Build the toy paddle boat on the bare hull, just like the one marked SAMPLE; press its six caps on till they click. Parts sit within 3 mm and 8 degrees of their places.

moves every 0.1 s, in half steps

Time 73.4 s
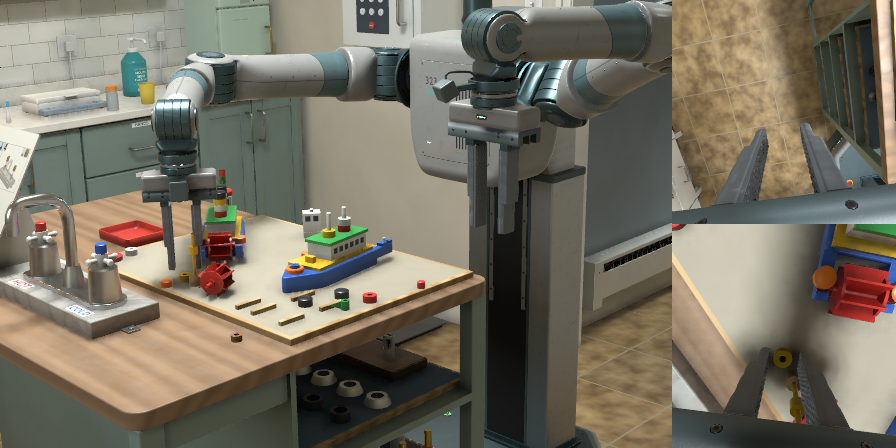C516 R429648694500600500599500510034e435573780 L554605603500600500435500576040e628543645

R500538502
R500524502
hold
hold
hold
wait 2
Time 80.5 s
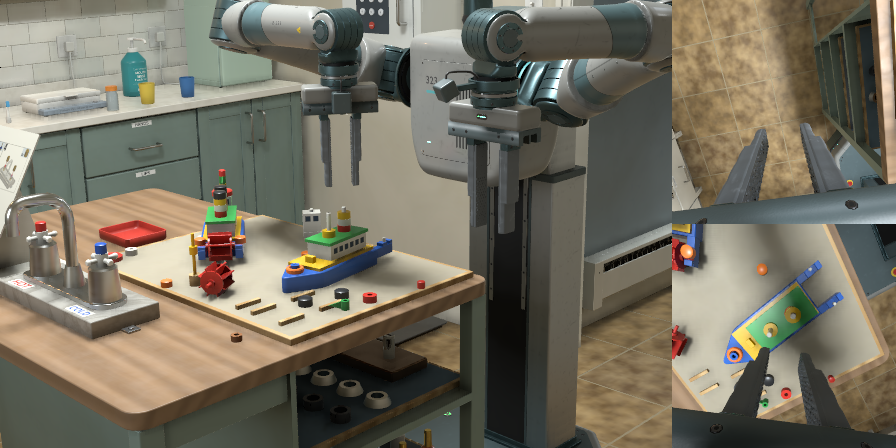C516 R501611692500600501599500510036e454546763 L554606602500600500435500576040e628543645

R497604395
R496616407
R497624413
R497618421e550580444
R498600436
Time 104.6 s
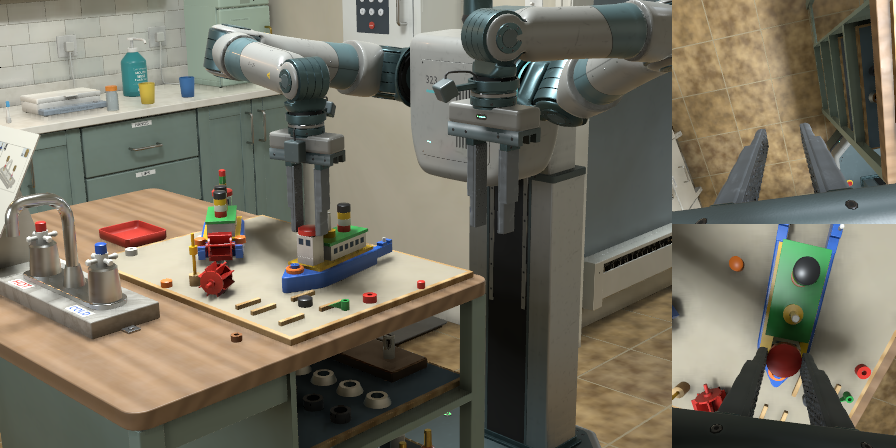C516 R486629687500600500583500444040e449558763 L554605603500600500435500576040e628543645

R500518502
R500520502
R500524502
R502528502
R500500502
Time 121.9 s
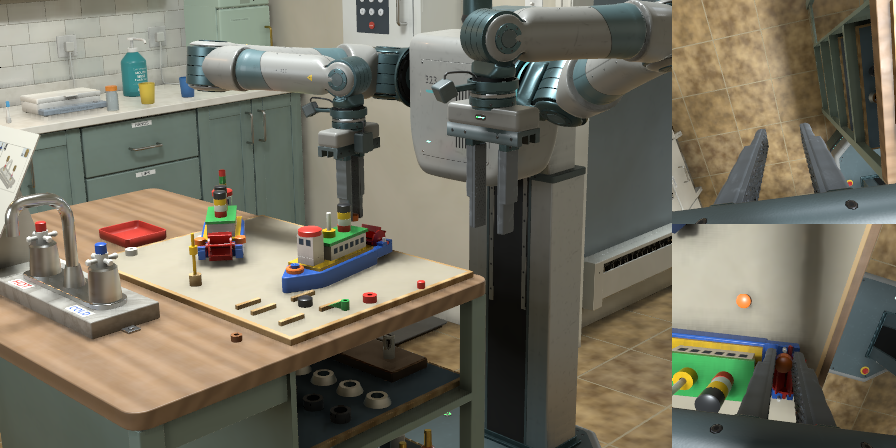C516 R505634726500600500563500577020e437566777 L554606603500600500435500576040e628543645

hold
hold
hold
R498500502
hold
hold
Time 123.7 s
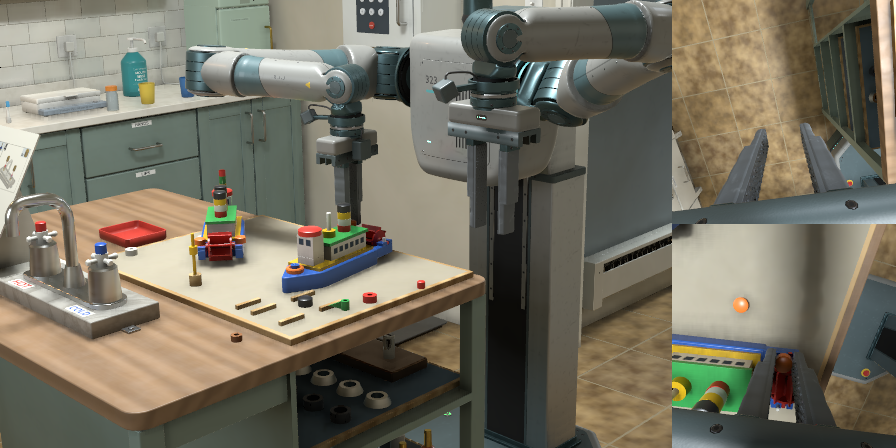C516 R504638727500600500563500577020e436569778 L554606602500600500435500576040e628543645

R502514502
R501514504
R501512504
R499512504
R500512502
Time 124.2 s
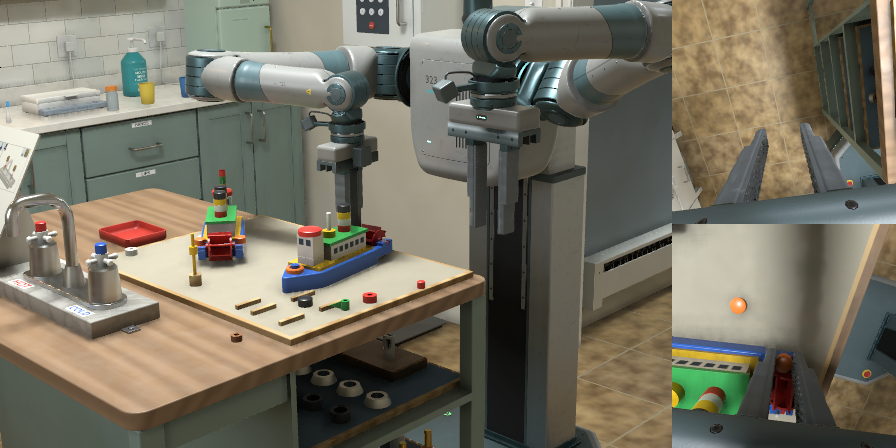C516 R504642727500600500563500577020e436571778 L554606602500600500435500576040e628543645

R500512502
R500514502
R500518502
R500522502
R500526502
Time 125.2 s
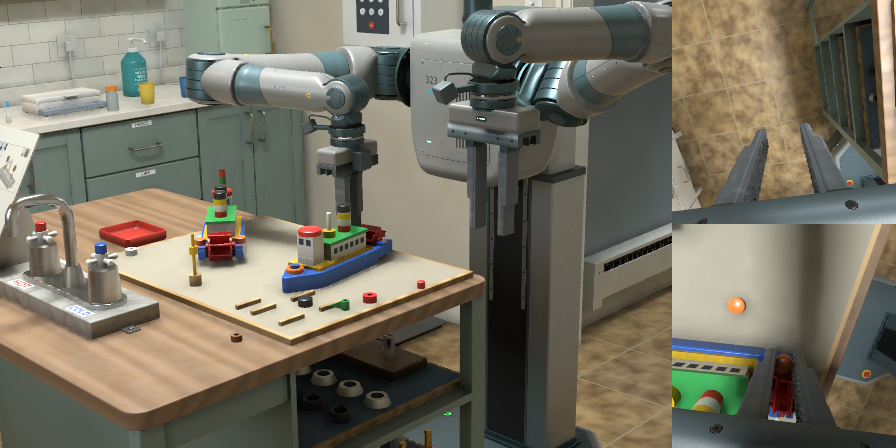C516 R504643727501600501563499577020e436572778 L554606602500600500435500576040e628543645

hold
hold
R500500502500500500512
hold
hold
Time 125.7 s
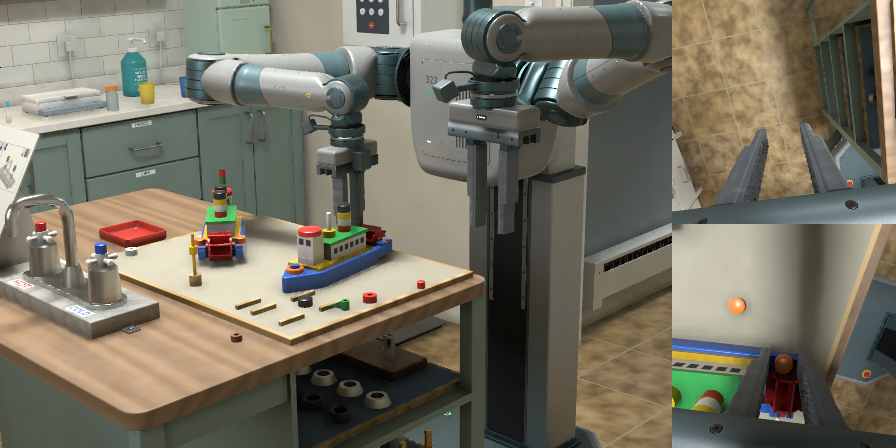C516 R504643727500600500563499577032e436572778 L554606602500600500435500576040e628543645

R499500504
hold
R499484504
R499460504
R500424502
R500396502
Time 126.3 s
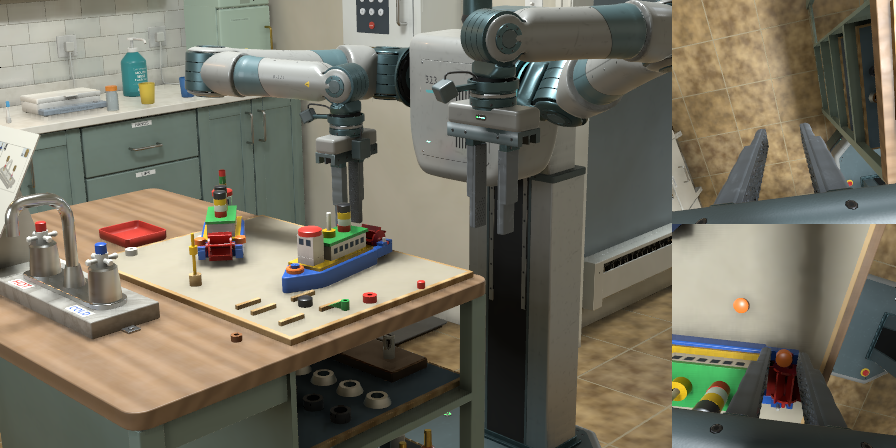C516 R504638727500600500563500577032e436569779 L554606602500600500435500576040e628543645

R490396498500502500500
R473416494500506500500
R452472487500512500500
R434532483500516500500
R428580482500518500500
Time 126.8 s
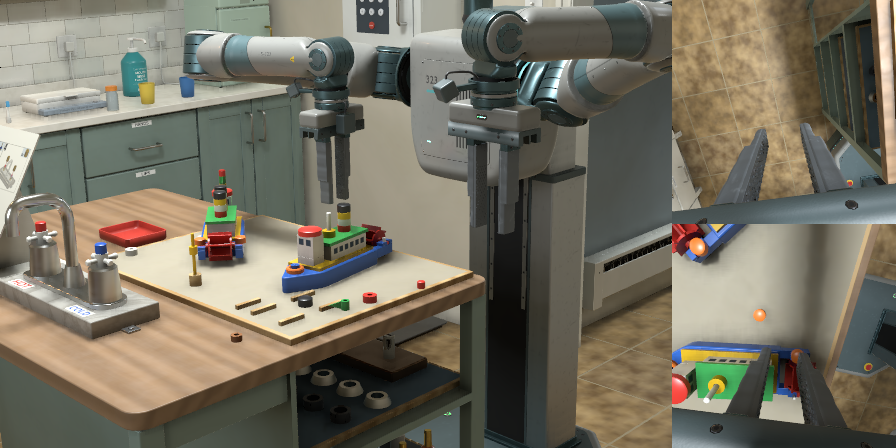C516 R497625725501600500568500574032e435562783 L554605603500600500435500576040e628543645

R426600481500518502500e478566524
R436592484500516502500e483556521
R449574489500514502500
R467546493
R482522498
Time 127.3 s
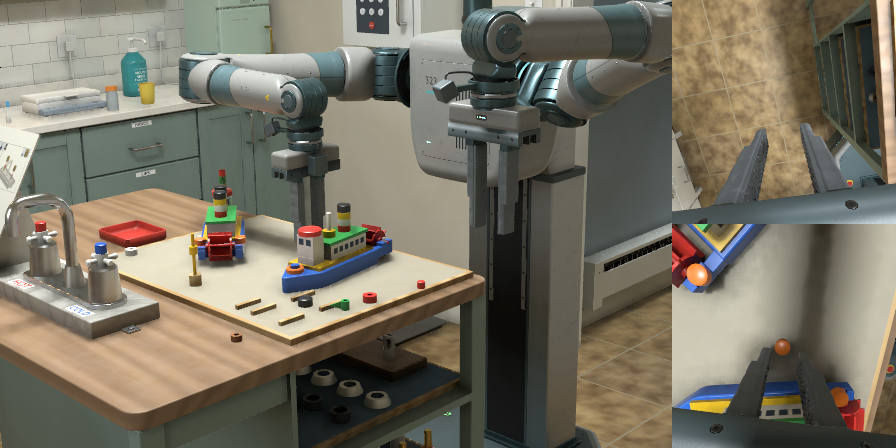C516 R484643721500600501576499565032e431573787 L554606602500600500435500576040e628543645

R494506501
hold
R502500502
hold
hold
R502514502
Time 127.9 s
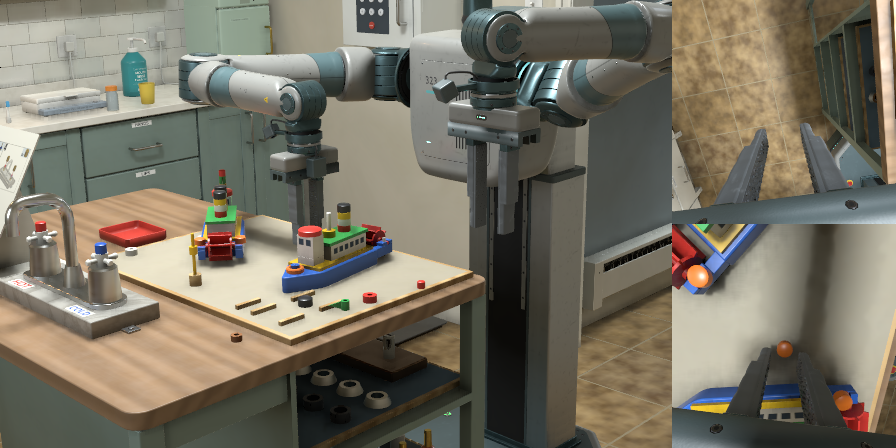C516 R484644721500600500576500565032e431573788 L554606602500600500435500576040e628543645

R501530504
R501540504
R499538504
R500524502
hold
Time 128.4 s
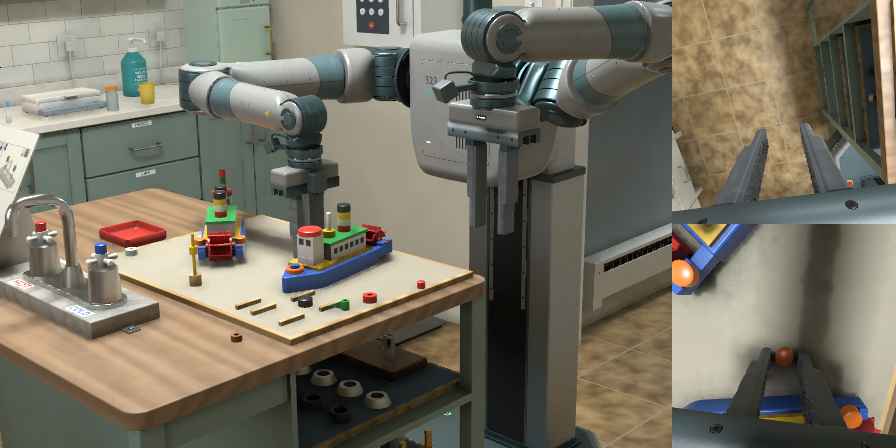C516 R484651721500600501576500565032e431578787 L554606602500600500435500576040e628543645

hold
hold
R500498502498500500468
hold
hold
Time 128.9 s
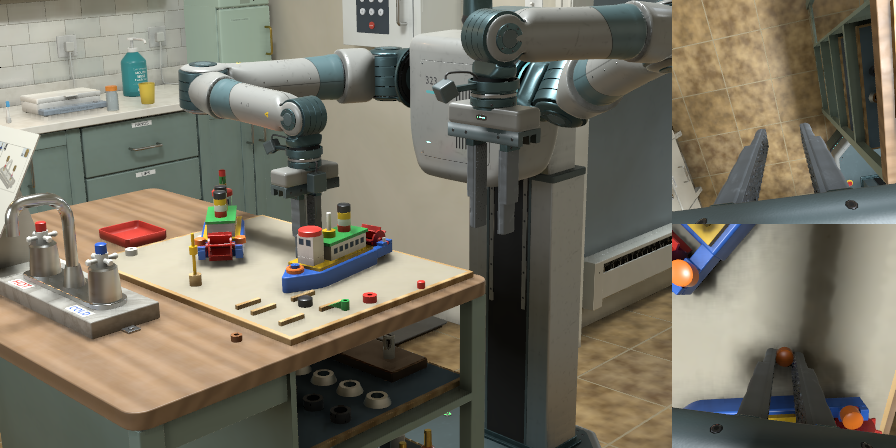C516 R484651721500600500576500565020e431578788 L554606602500600500435500576040e628543645

hold
R502494502
R503474503
R508446502
R523414497
R543392493
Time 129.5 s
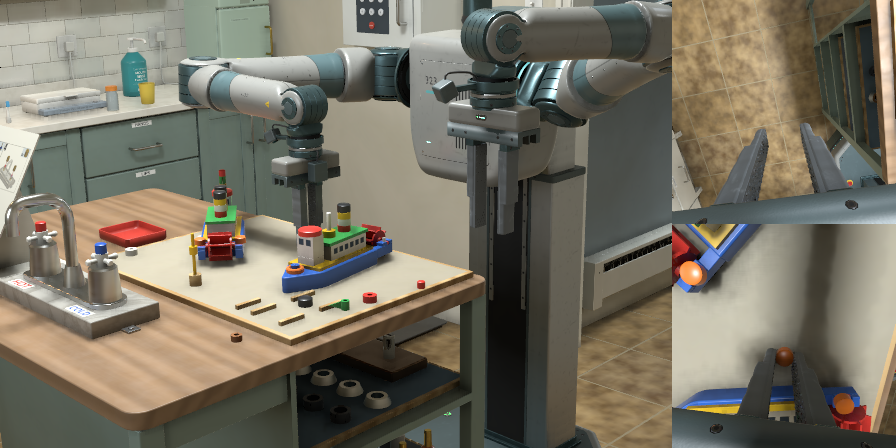C516 R485644721500600499576500565020e431574787 L554606602500600500435500576040e628543645

R558380490e530422458
R566378488e537416453
R577388487
R587408485
R598458483
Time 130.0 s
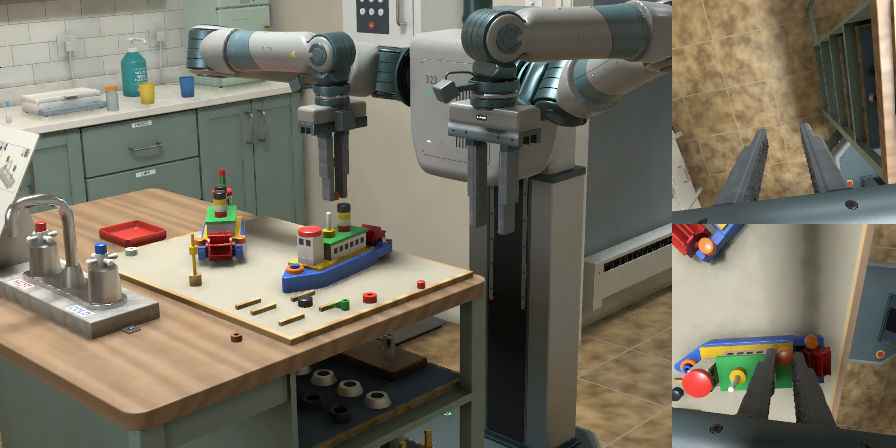C516 R499620718500600500576501565020e439557777 L554606602500600500435500576040e628543645

R607510481
R605560481
R594584482500500498500
R568586489
R540574495
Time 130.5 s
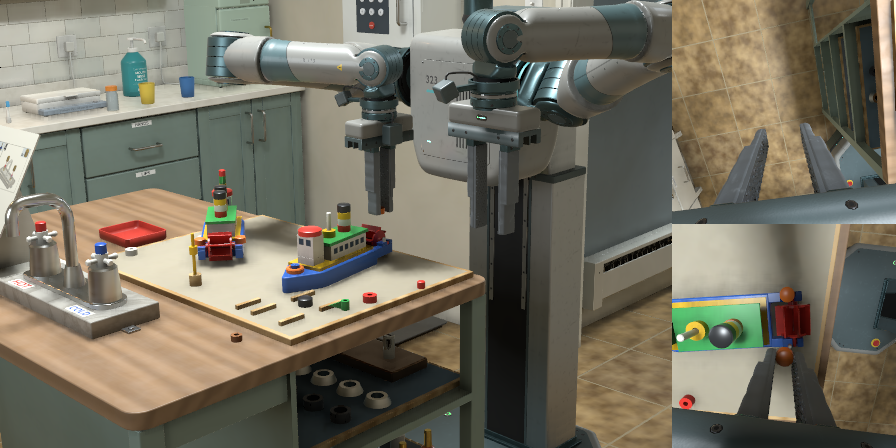C516 R520630713500600501576500565020e450562761 L554606602500600500435500576040e628543645

R516546500
hold
hold
hold
hold
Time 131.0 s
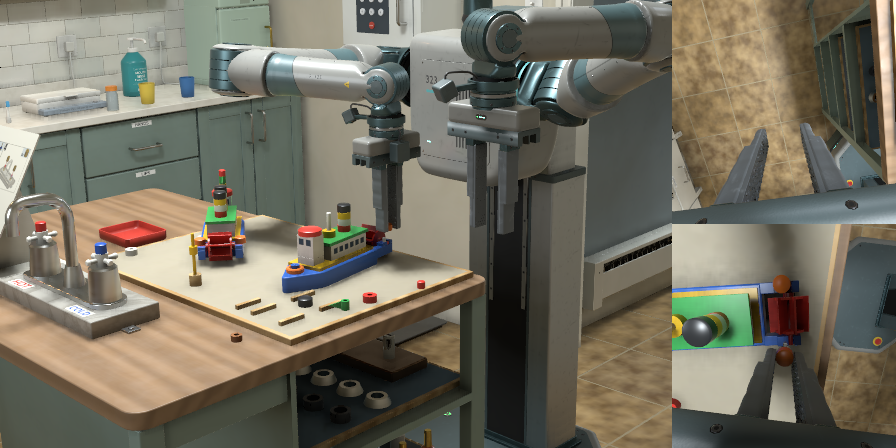C516 R522636713500600500576500565020e451566759 L554606603500600500435500576040e628543645

R499502504
R497506505
R496510507
R494510509
R494510509
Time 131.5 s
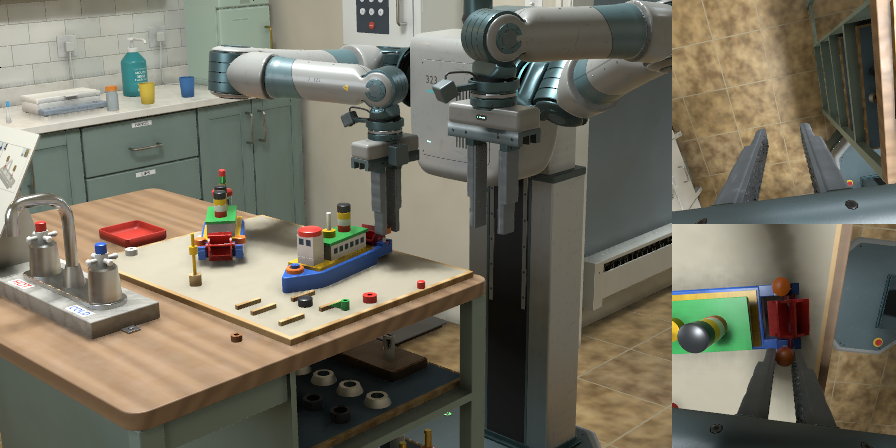C516 R521638713500600500576500565020e450567760 L554606602500600500435500576040e628543645

R494510509
R498510508
R499512504
R502512502
R502514502e503506497
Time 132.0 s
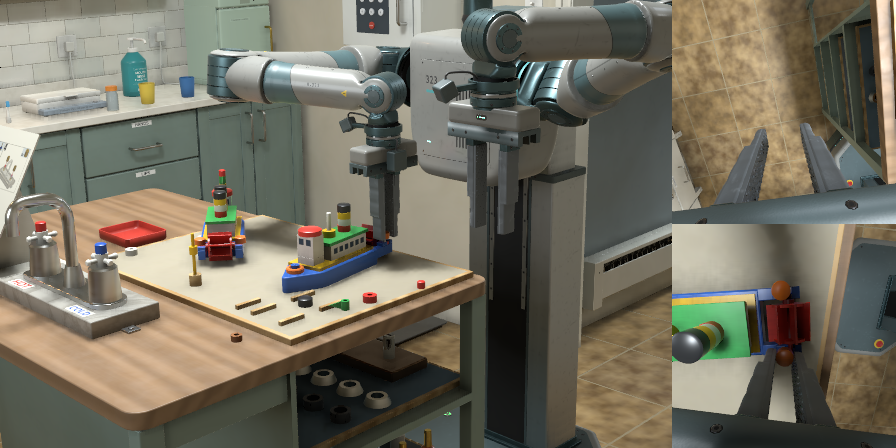C516 R520641714500600500576500565020e449569760 L554606602500600500435500576040e628543645

R502512502
R499512504
R499512504
R499514504
R499520504
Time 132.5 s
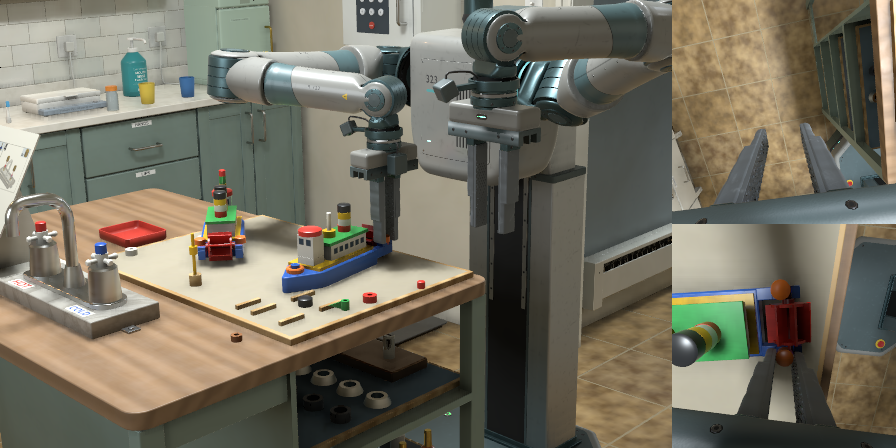C516 R520642714500600500576500565020e449569760 L554605603500600500435500576040e628543645

R499524504
R500526502
R500528502
R500500502
hold
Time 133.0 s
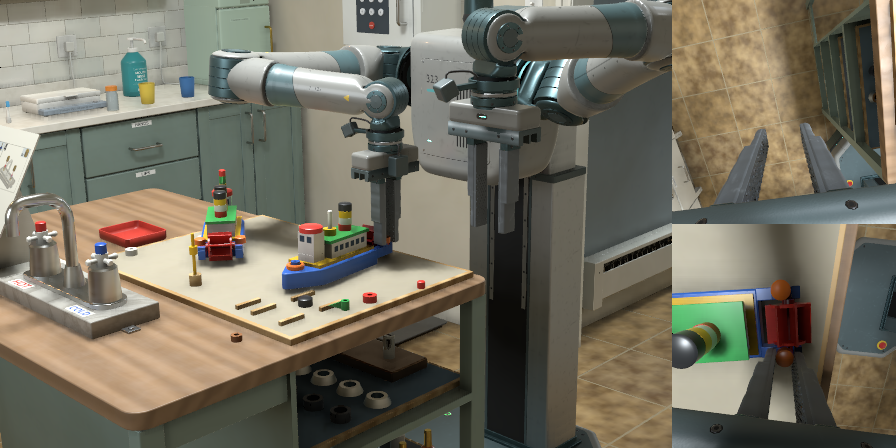C516 R521643714500600500576500565020e450569760 L554606603500600500435500576040e628543645

hold
hold
R500500502
hold
R500500502500500500515
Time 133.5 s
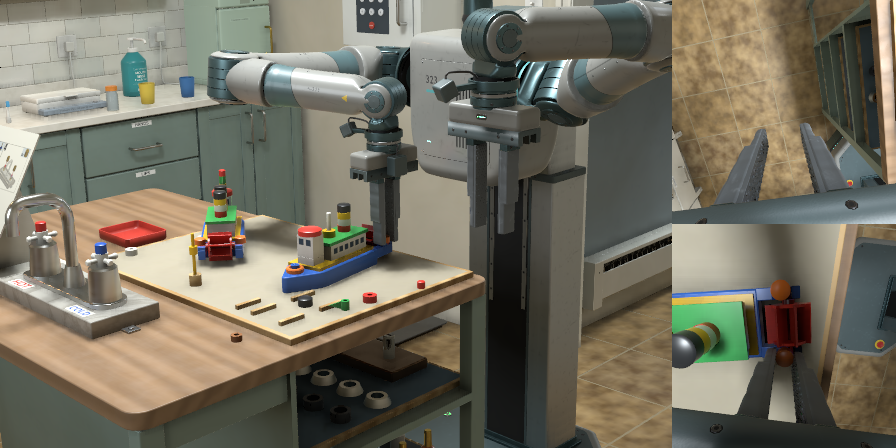C516 R520643714500600500576499565022e449570760 L554605603500600500435500576040e628543645

hold
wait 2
R499492504
R499470504
R500438502
R502402502
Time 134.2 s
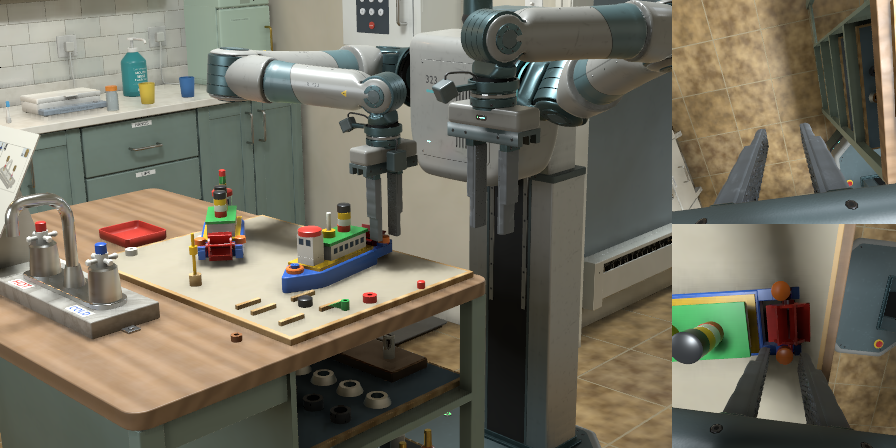C516 R520639714500600500576500565035e449567761 L554606602500600500435500576040e628543645

R499386494
R495400468500504500500
R490436436500510500500
R486488407500514500500
R482528387500516500500
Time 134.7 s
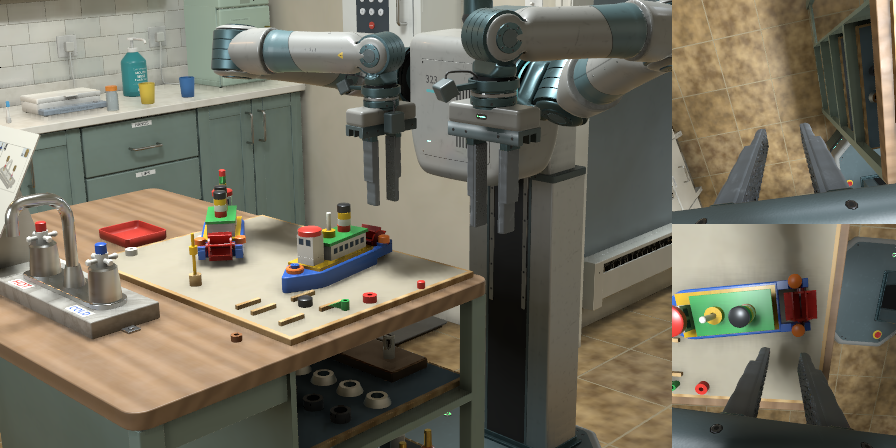C516 R519622705500600500578499562035e453557759 L554605603500600500435500576040e628543645

R482552381500516502500e547536447
R480560379498518502500e551540446
R480562381498518502500e555542447
R480564379496518501500e562548444
R480564379498516502500
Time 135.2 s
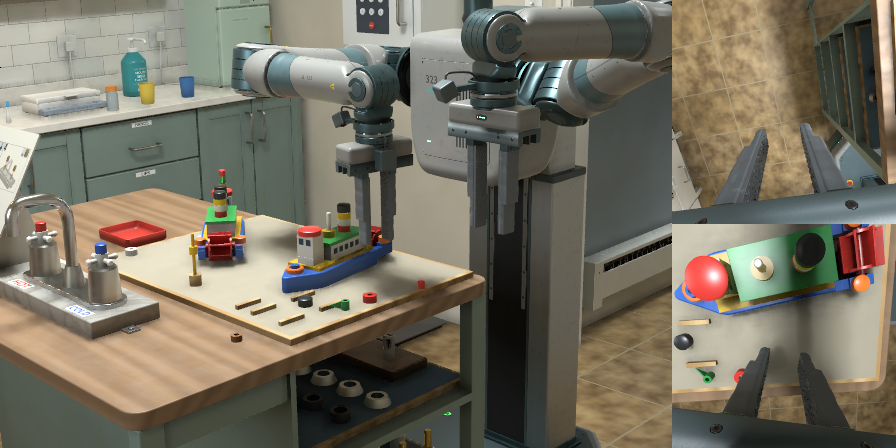C516 R515634679501600502586499552035e464566747 L554606602500600500435500576040e628543645

R481560385496516501500
R485550404496514501500
R487538429496510501500
R493520459
hold
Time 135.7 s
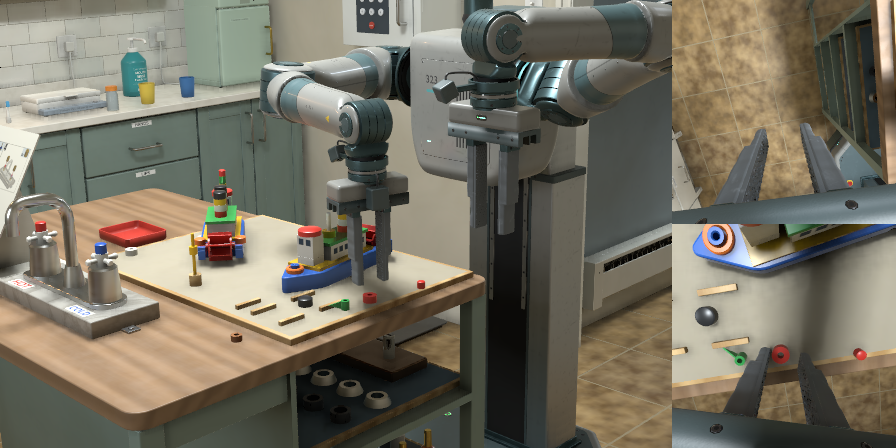C516 R512644661501600501590499544035e477574738 L554606602500600500435500576040e628543645

hold
hold
hold
R500516502
R500530502
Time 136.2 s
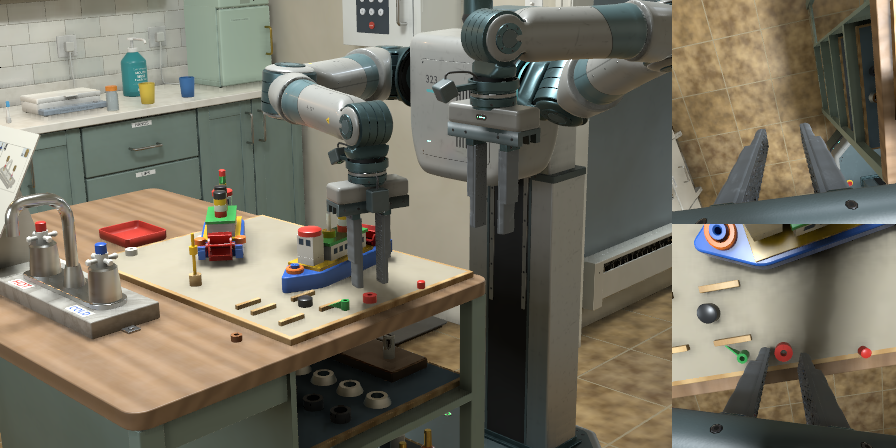C516 R512645659500600500590500544035e477574738 L554606602500600500435500576040e628543645

R499542504
R499538504
R499526504
hold
hold
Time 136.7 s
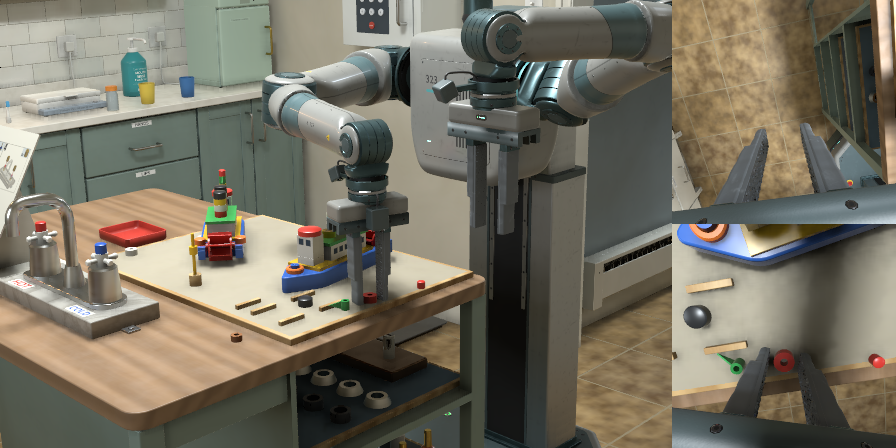C516 R511652659500600500590500544035e477579738 L554606602500600500435500576040e628543645

hold
hold
hold
R501496504
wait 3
R502498502500500502465
hold
hold
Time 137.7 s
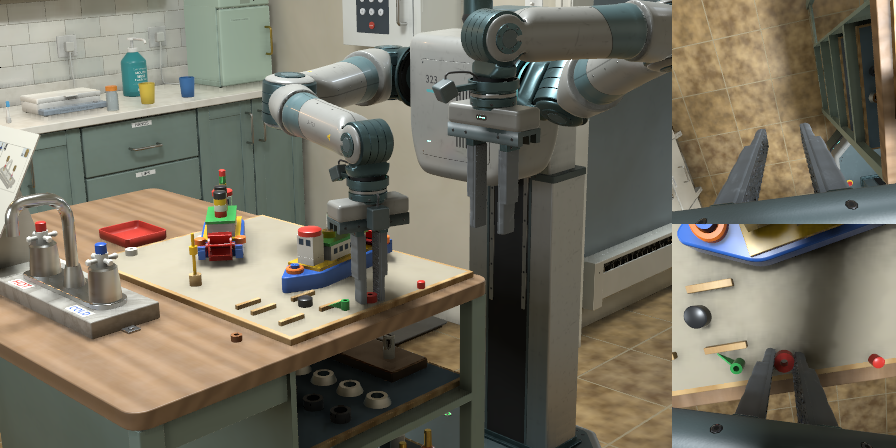C516 R512652659500600500590500544022e477578738 L554606602500600500435500576040e628543645

hold
R499492504
R495470511500504500500e495480505
R491444523500510500500e483464511
R476416550500524500500e452446532
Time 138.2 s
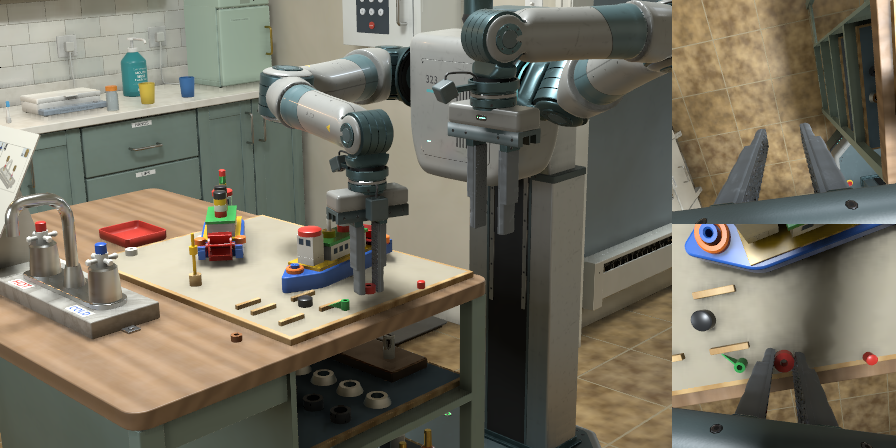C516 R511647661499600500591501541022e476575738 L554606602500600500435500576040e628543645

R464402578500536498500e427438551
R453396598500546498500
R447396609502550498500
R445402615502554498500
R445414617502556498500e421442585 L502498502
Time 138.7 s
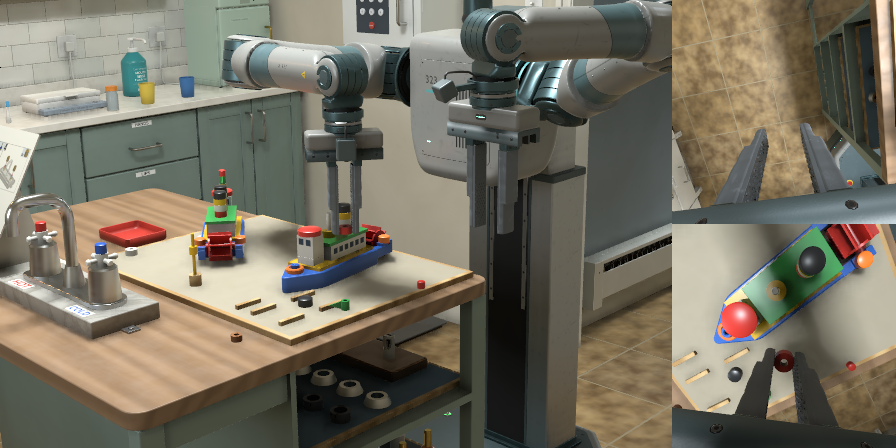C516 R501626681499600499600501507022e458561753 L554605603500600500435500576040e628543645

R452438606502552498500
R460460587502542498500
R475482556502526498500
hold
hold
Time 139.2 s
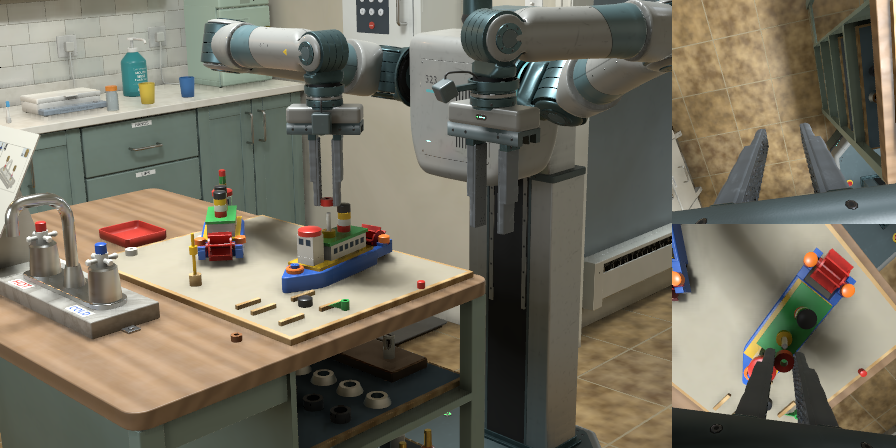C516 R494619695500600499599500484022e447555766 L554606603500600500435500576040e628543645

hold
hold
hold
R500500508
R500504510
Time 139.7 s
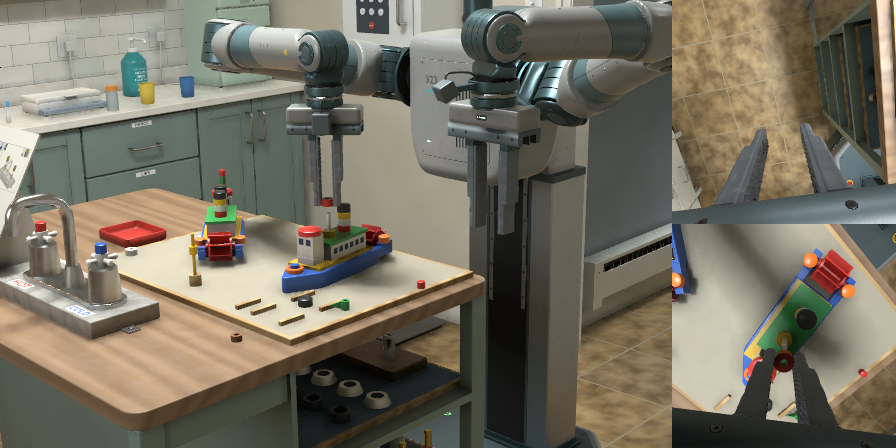C516 R494619695500600500599500484022e447555766 L554606602500600500435500576040e628543645

R501508513
R501508513
R503508513
R501508513
R502510511
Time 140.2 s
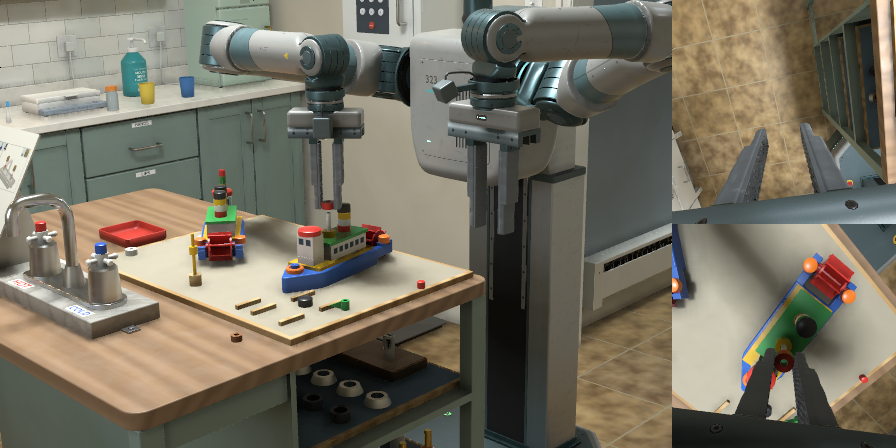C516 R494621697500600500599500484022e446556767 L554606602500600500435500576040e628543645

R500512508
R501512504
R499512504
R500512502
R499514504
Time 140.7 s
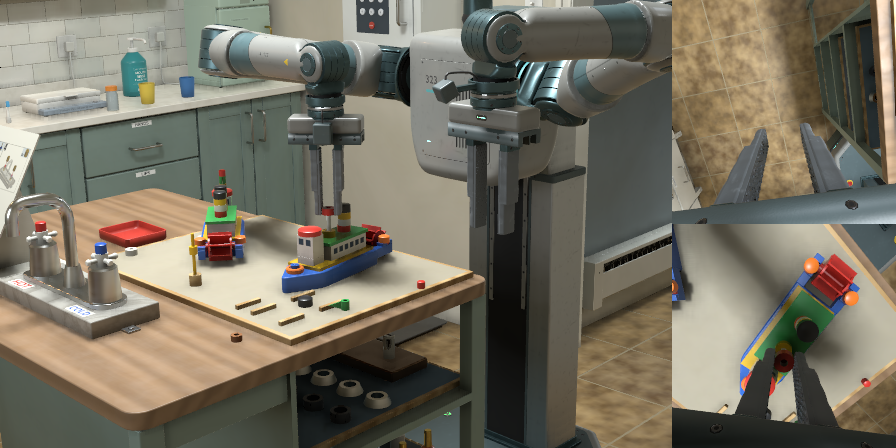C516 R494624698500600500599500484022e446558767 L554606602500600500435500576040e628543645

R501514504
R501514504
R502512502
R501512504
R501512504
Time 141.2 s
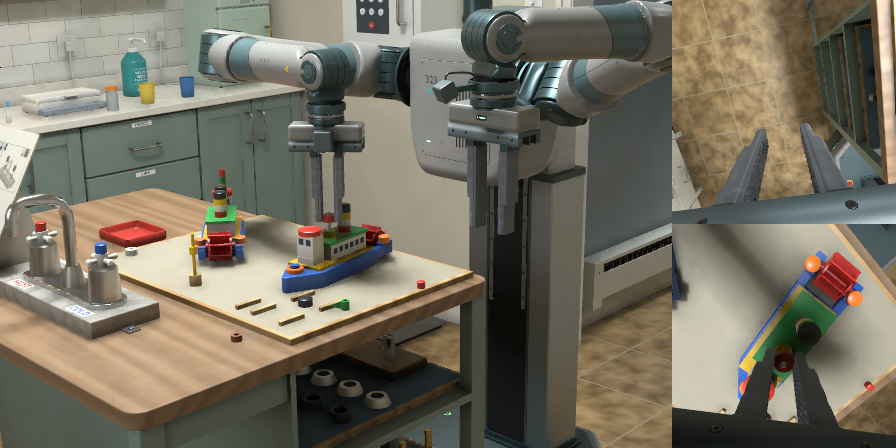C516 R495627698500600500599500484022e445560767 L554606602500600500435500576040e628543645

R501512504
R501514504
R501514504
R501514504
R501512504
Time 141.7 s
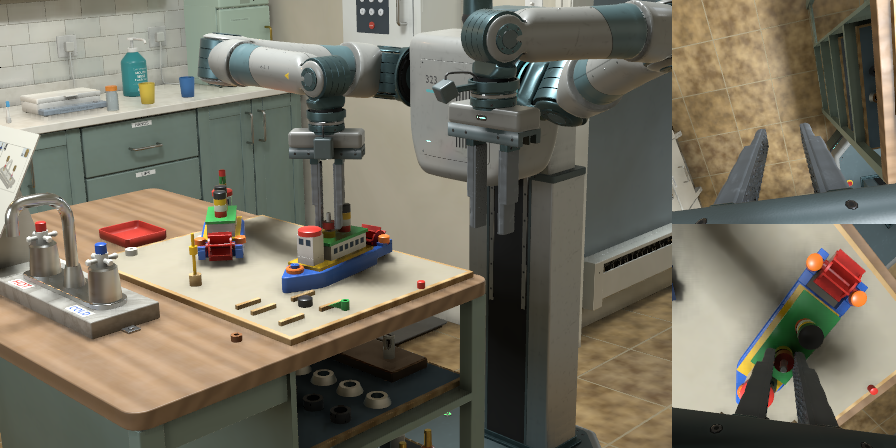C516 R495631698500600500599500484022e445562767 L554606602500600500435500576040e628543645

R501508504
hold
hold
R501500504500500500513
hold
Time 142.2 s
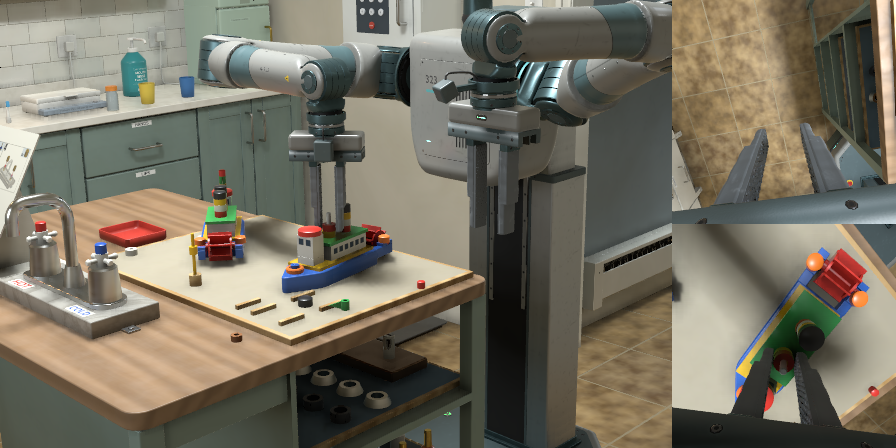C516 R495632698500600500599500484036e445562767 L554606602500600500435500576040e628543645

hold
R500498502
R500494502
R500474502e504482499
R500446502
R500408502
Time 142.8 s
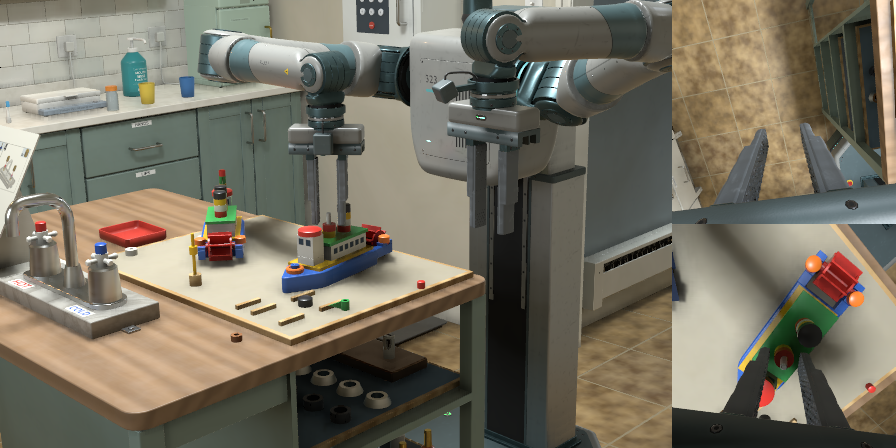C516 R494627698500600500599500484035e445560767 L554606602500600500435500576040e628543645

R497382503
R473384512
R443410524
R405454538e462484561
R383492547e448508574
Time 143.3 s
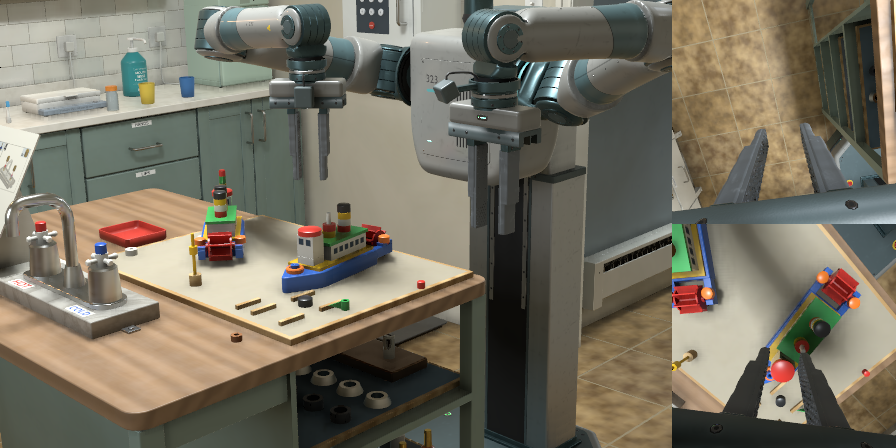C516 R484608702500600500599500484035e443550774 L554606602500600500435500576040e628543645

R369518553e445520580
R367526552
R367528552
R367528552
R365528554
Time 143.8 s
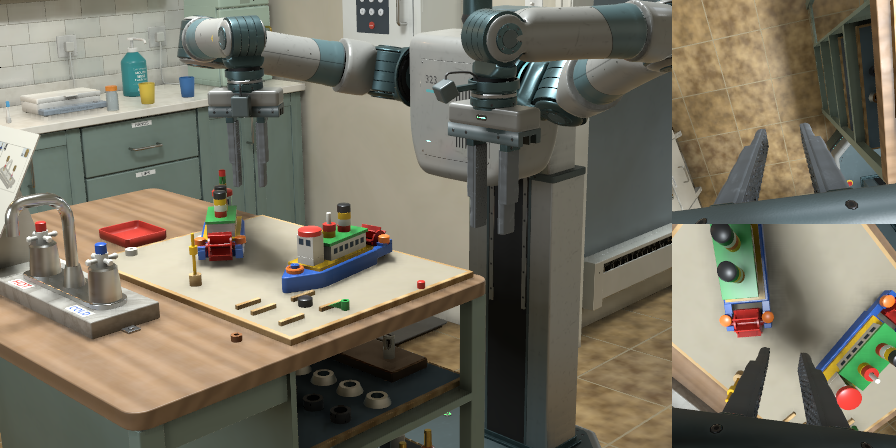C516 R456614712500600500599500484035e432555792 L554606602500600500435500576040e628543645

R365526554
R365526554e472524568
R367528552
R370536551
R374548548
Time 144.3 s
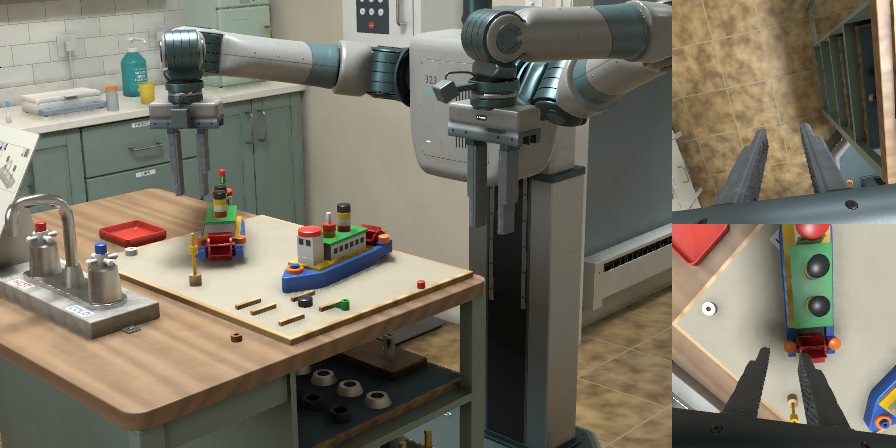C516 R428621723501600500599499484035e426561807 L554606602500600500435500576040e628543645

R381566547
R387578544
R392586543e490546528
R397588540e492542517
R410576537
